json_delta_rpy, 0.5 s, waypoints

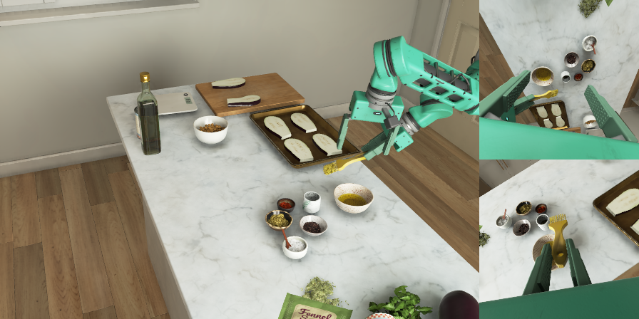R 343 230 159, 67 25 -69, 35 -94 0, 25. L 334 431 306, 12 -6 -99, 95 31 9, 104. Base. Camera 249 1544 960, 29 -79 -55, -93 -36 2

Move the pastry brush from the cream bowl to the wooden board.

{"right": {"position": {"x": 0.2, "y": 1.7, "z": 0.7}, "rotation": {"roll": 0.0, "pitch": -0.1, "yaw": 0.6}, "grip": 0.00}, "left": {"position": {"x": 0.1, "y": 1.2, "z": 0.4}, "rotation": {"roll": 0.2, "pitch": 0.2, "yaw": 0.0}}, "base": {"forward": 107.2, "left": -94.4, "turn_left": 15.1}}
